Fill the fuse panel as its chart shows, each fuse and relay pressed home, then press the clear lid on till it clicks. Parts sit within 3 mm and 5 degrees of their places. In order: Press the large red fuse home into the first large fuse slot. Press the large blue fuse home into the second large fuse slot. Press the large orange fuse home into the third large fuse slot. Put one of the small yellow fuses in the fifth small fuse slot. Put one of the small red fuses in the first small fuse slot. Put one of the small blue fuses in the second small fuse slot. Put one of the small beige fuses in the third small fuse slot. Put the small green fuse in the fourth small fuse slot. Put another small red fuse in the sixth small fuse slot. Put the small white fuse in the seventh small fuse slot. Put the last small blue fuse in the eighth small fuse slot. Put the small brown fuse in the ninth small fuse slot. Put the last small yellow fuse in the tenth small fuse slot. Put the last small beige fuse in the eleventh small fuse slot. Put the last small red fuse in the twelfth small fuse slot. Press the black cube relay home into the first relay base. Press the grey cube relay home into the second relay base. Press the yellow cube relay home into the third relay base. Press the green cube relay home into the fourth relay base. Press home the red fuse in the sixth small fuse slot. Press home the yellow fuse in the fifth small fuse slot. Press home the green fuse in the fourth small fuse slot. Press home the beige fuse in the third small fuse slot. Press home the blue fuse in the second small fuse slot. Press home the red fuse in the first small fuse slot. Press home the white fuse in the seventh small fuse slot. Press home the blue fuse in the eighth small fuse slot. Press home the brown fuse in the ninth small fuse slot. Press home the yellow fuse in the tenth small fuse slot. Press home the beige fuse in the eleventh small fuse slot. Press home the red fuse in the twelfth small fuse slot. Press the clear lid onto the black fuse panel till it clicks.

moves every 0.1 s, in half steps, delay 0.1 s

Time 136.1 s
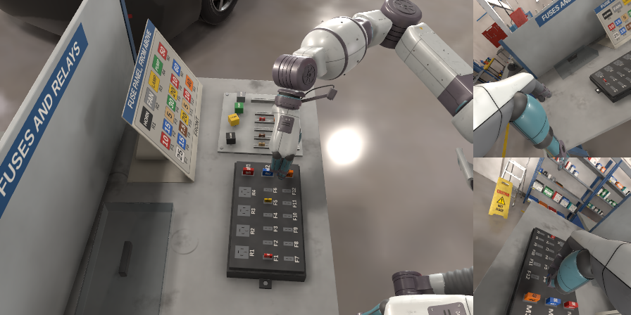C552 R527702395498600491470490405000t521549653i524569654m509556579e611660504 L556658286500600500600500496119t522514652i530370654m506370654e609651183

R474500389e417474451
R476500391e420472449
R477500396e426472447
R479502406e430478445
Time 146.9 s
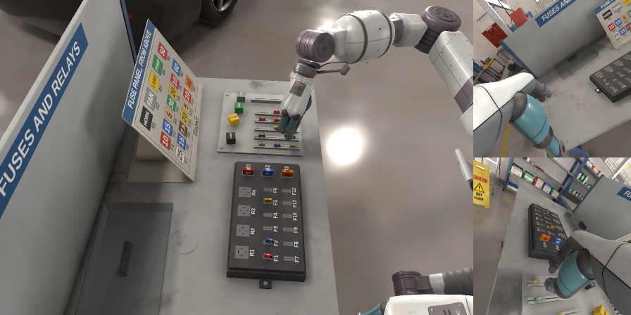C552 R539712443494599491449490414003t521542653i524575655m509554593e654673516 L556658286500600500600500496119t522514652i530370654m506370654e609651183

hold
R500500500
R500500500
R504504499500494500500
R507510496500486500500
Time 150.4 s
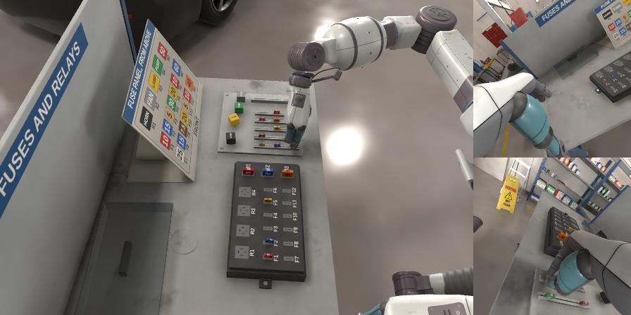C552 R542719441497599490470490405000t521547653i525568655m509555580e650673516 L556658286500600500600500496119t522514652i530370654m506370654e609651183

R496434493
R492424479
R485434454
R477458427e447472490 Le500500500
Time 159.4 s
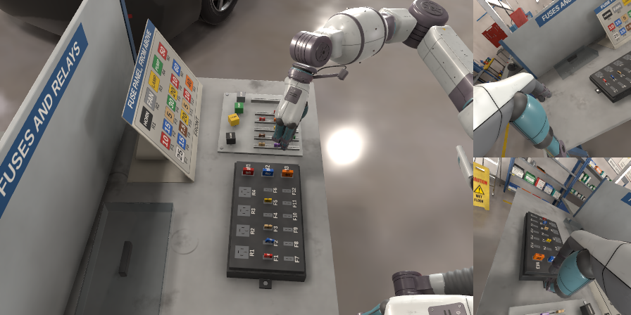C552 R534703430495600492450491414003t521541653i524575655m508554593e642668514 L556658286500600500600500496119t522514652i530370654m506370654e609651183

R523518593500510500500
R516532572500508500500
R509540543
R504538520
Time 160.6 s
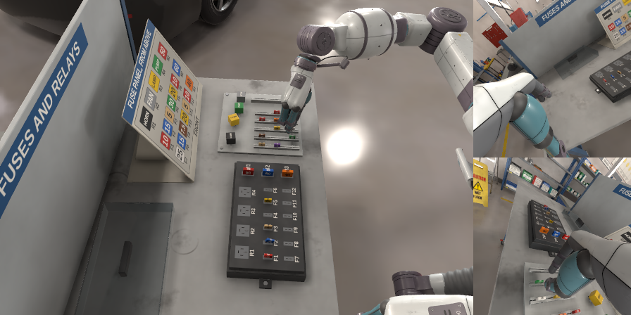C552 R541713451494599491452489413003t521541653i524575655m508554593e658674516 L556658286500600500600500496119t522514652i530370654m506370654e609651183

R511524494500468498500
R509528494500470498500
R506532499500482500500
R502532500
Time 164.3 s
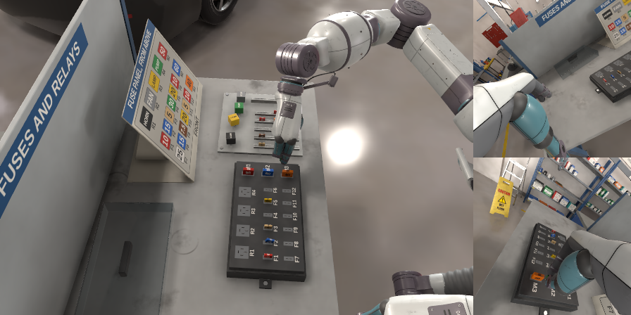C552 R529702407497600491470490405000t521546653i525566655m509555579e620663508 L556658286500600500600500496119t522514652i530370654m506370654e609651183

R466502389e415476460
R467500396e418472455
R472502410e428476457
R477506425
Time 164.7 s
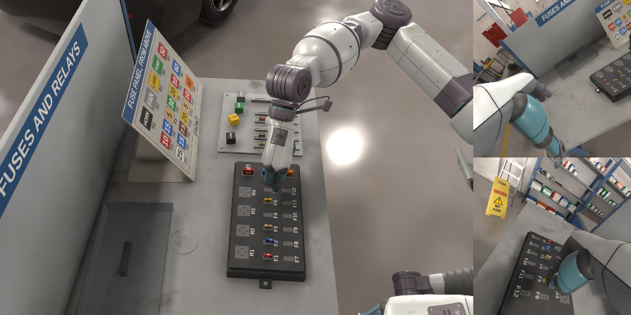C552 R523702388498600491470490405000t521546653i525566655m509555579e606659502 L556658286500600500600500496119t522514652i530370654m506370654e609651183

R483518446
R489532464t502510497i501491497m500501499
R492538479
R498536490
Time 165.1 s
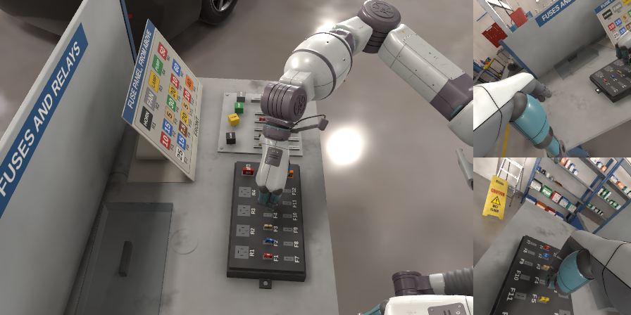C552 R519707377497600491470490405000t522546653i525566655m509556579e596659495 L556658286500600500600500496119t522514652i530370654m506370654e609651183

R500526498
hold
hold
hold
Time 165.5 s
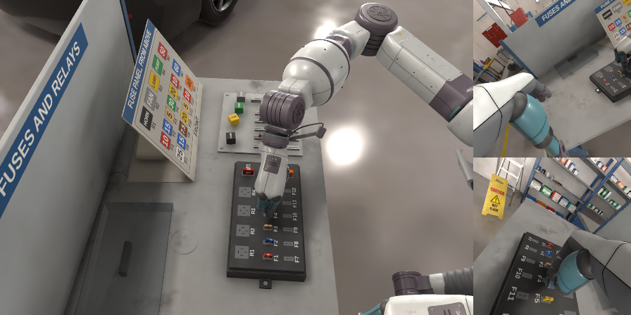C552 R519710377497599490470490405000t522546653i525566655m509556579e595660495 L556658286500600500600500496119t522514652i530370654m506370654e609651183

R500508502e504496501
R502516502500498500500
R502514502
hold
hold
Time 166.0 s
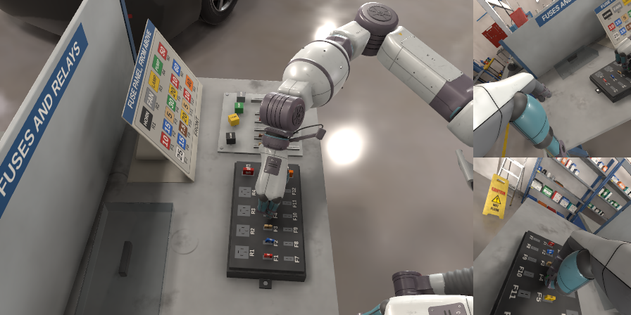C552 R519712377497599490471490405000t521546653i525566655m509556579e596660495 L556658286500600500600500496119t522514652i530370654m506370654e609651183

Rt503515495i503486495m500500501
Rt503518494i503482493
R498506500502500500500t503519493
R498506500506500499500t503519493i503481492m500500499
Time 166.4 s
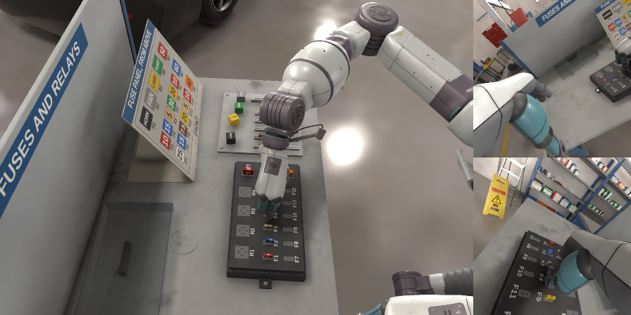C552 R519712377497599490471490405000t522547653i525566655m509556579e595660495 L556658286500600500600500496119t522514652i530370654m506370654e609651183

R498508500507500496500i503481493
R498510500507502496500
R498510500508502498500
R498512502506500499500
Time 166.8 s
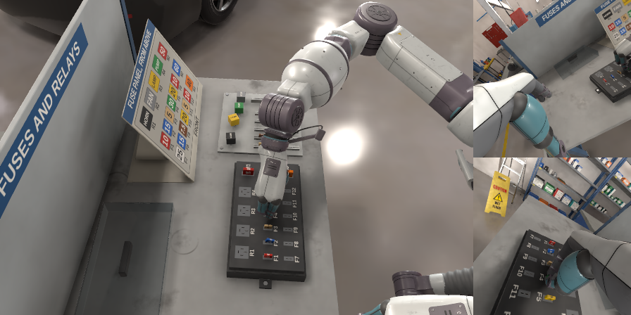C552 R519712377498600494470494405000t521547653i525566655m509556578e594659494 L556658286500600500600500496119t522514652i530370654m506370654e609651183

hold
hold
hold
Rt505526490i506472488
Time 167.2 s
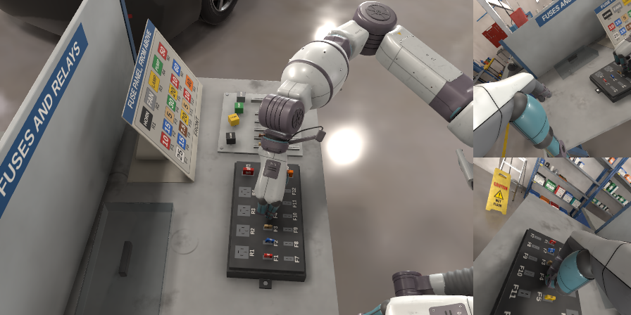C552 R519713377498600496470496405000t521547653i525566656m509556578e593658493 L556658286500600500600500496119t522514652i530370654m506370654e609651183

Rt505527489i506470487
R499518504t505528488i506470486
R497524505
R497526505
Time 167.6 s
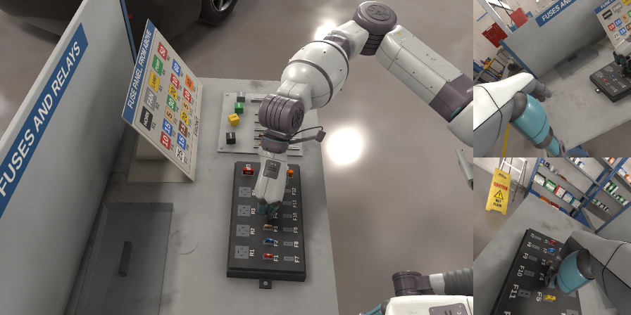C552 R519713377498600496470496405000t521548653i525566655m509556578e593659493 L556658286500600500600500496119t522514652i530370654m506370654e609651183

R497522505t504527489i506470486
hold
hold
R499512504
R498504502
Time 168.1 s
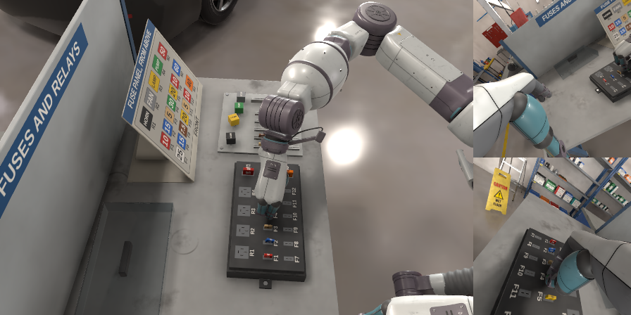C552 R519713377498600496470496405000t521548652i525566655m509556578e593659493 L557658286500600500600500496119t522514652i530370654m506370654e609651183

R498502502
R498502502502500500500
hold
hold
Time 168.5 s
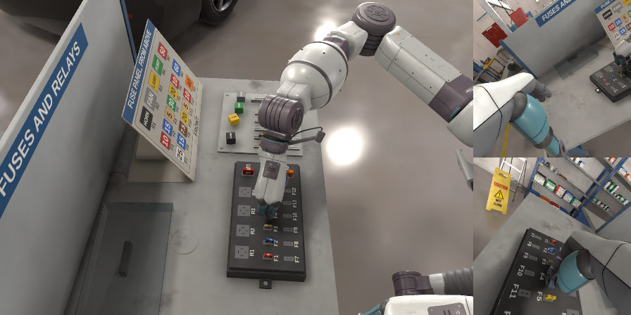C552 R519713377499600496470496405000t521548652i525566655m509556578e593659493 L556658286500600500600500496119t522514652i530370654m506370654e609651183

hold
Rt502514495i503484494
Rt499500500i500499500
Rt500499500i500501500
hold
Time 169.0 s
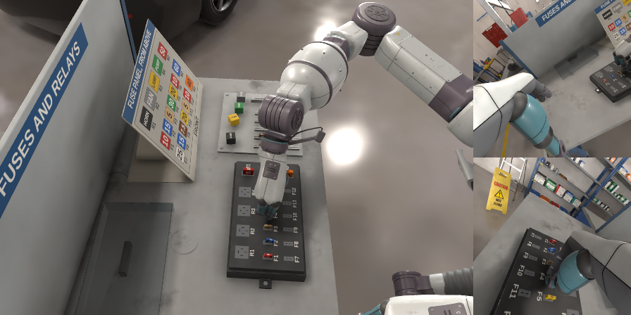C552 R519713377499600497470496405000t521547653i525567656m509556578e593659493 L556658286500600500600500496119t522514652i530370654m506370654e609651183

Rt500499500i500500499
Ri500500499
Rt500495499i499504499m500500501
Rt501493500i499508499m500499506
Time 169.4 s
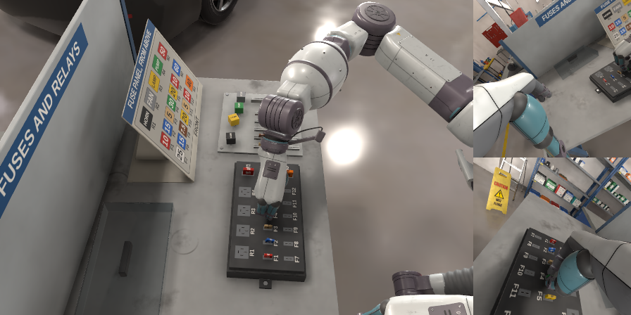C552 R519713377499600497470496405000t521545653i525569655m509556578e593659493 L556658286500600500600500496119t522514652i530370654m506370654e609651183

Rt501492500i499508499m500499505
Rt501493501i499507500m500500507
R500494500t501494501i500501500m500500503
R500482500i500498501m500498506e502488500
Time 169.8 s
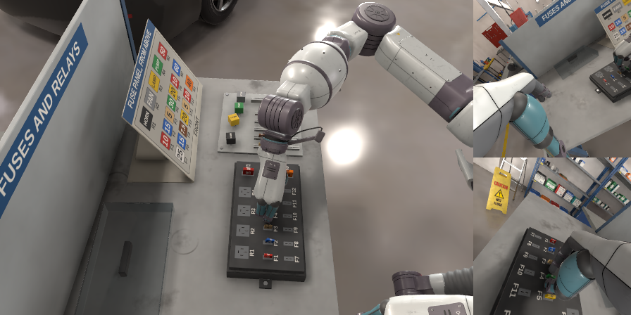C552 R519713377499600497470497405006t521540652i524577654m509555584e593659493 L556658286500600500600500496119t522514652i530370654m506370654e609651183

R500466508t500499501m500498505e509480502
R502452518500502500500t500503500m500499505
R503456538500506500500t500505500
R506468560498508500500t500505500m500501502
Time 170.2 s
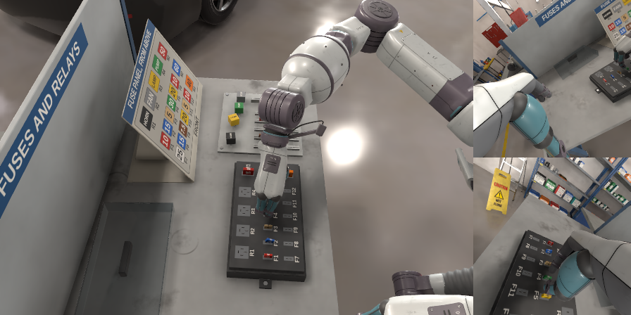C552 R519708378499600497470497405007t522536653i524575655m509553591e594656494 L556658286500600500600500496119t522514652i530370654m506370654e609651183

R509486584498510500500e563514542
R510496604498512500500e579516548
R510498614498514500500e585518546
R511502618498514500500e589528546
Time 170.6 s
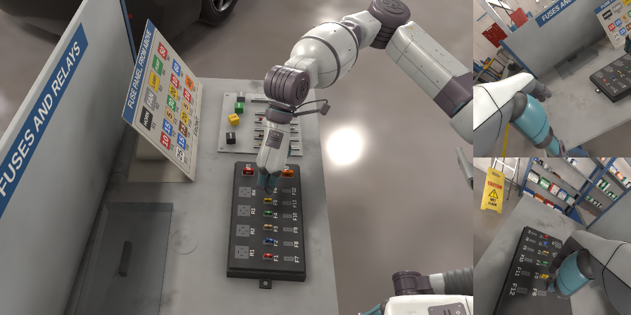C552 R521703394498600496464495407003t522541653i524575655m509554592e606658501 L556658286500600500600500496119t522514652i530370654m506370654e609651183

R509500618498514500500e587524540
R510502620498516498500
R510498620500516500500
R512500620500514500500
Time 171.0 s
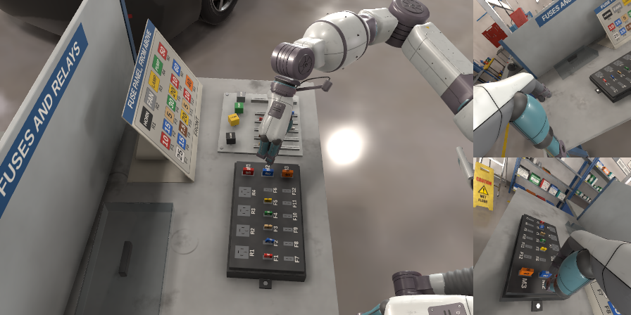C552 R523703420497600493453493412003t522541653i524575655m509554593e629665511 L556658286500600500600500496119t522514652i530370654m506370654e609651183

R511500618500514500500
R512500620500514500500
R512500620500514500500
R512500620498514500500
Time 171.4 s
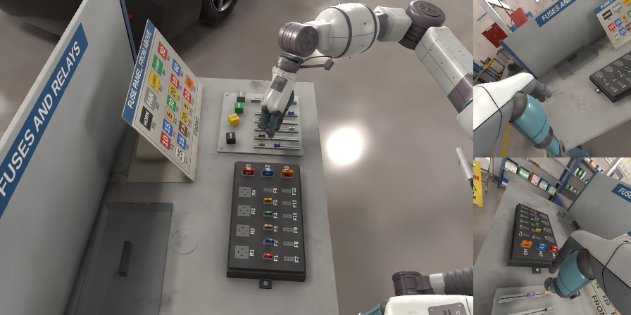C552 R526703441495600493446492417003t522541653i524575655m509554593e640668514 L556658286500600500600500496119t522514652i530370654m506370654e609651183

R509500618498516500500
R511502618500516500500
R509508608500514502500
R508522592500510502500
